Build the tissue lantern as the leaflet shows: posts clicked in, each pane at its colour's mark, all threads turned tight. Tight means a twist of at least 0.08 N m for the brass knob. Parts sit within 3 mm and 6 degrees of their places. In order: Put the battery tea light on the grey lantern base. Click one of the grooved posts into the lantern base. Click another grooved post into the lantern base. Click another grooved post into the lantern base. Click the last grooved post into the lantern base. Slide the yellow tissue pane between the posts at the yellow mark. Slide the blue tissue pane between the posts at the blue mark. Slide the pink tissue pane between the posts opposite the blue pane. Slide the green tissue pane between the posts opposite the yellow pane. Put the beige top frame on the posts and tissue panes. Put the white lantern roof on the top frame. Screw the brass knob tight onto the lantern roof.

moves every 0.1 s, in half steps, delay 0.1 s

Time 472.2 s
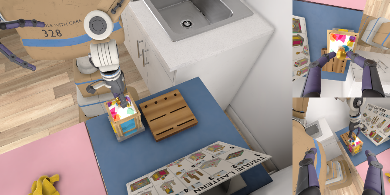C559 R412612363582556511497523403126t500426646i500574647e310603350 L468663344501600498444502583029t500523646i500478647e496567390

Lt500501500i500498500
hold
L502496503498492501500t500501500
L502496503498454501500
L501496502500414500500
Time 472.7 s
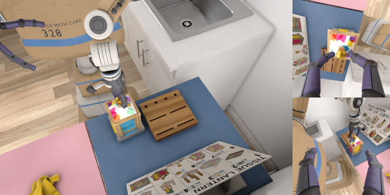C559 R412612363582556511497523403126t500426646i500574647e310603350 L468662344500600497432502573033t500525646i500475647e497567390

L501498502500396500500
L500498504500392500500
L499498503500392500500
L501498502500390500500
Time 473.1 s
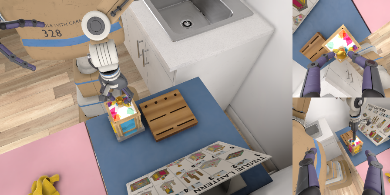C559 R412612363582556511497523403126t500426646i500574647e310603350 L468662344502600499401502513033t500525646i500475647e499570388

L502498503498392501500
L502498503498390501500
L502498503500390500500
L502498503500392500500
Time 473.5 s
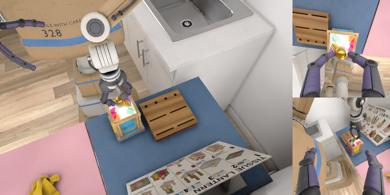C559 R412612363582556511497523403126t500426646i500574647e310603350 L468662344502600500423501436033t500525646i500475647e501574386

L501498502500392500500
L500498504501390502500e500506496
L500498504500390500500
L502498503500390500500e500500500
